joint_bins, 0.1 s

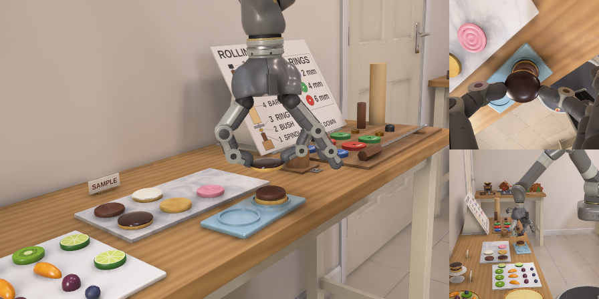R joints -56 40 -37 111 24 48 100, 519 220 80, 0 1 -100, -44 -90 -1, 46, tips 0 -38 160, 30 105 170, 0 31 160, -30 108 170. Torso joints 749. Camera -96 658 292, 84 -48 -24, -51 -86 -6

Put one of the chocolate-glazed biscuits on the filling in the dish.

128 128 128 128 128 128 128 51 128 128 128 128 128 128 128 128 128 128 128 128 128
